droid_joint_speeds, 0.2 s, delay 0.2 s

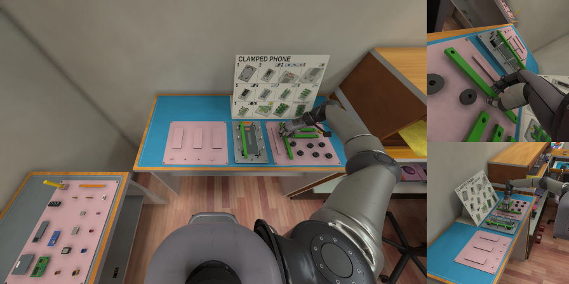R joints 75 58 89 50 -50 -82 -106, 500 -353 20, 0 0 -100, 0 100 0, 11, tips 13 26 105, 20 49 105, 6 49 105, -8 34 55. Torso joints 832. Base. Head 0 59. Camera 119 -2 604, 51 0 -86, 0 -100 0

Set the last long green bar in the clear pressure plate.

[0.07, 0.03, -0.01, 0.05, -0.01, -0.04, 0.05, 1.00, 0.000, 0.000, 0.000, -0.002, -0.011, -0.003, 0.000, -0.009, -0.003, 0.000, 0.000, 0.000, 0.000, 0.000, 0.000, 0.00, 0.00, 0.00]
